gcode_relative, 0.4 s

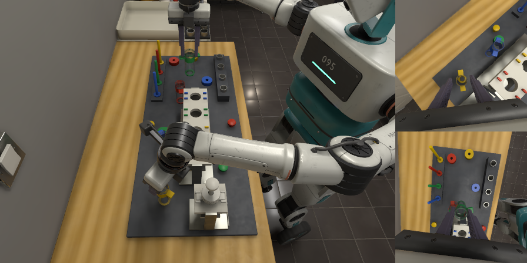R 424 -340 226, 0 0 -100, -93 38 0, 37. L 659 71 138, 17 -24 -96, -81 -58 0, 54. Base. Camera 691 401 777, -23 -57 -79, -93 36 2

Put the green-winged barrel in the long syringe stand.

T1 G91 G1 X21.8 Y82.9 Z27.1 A0.1 B-0.3 C-5.4 S32.3
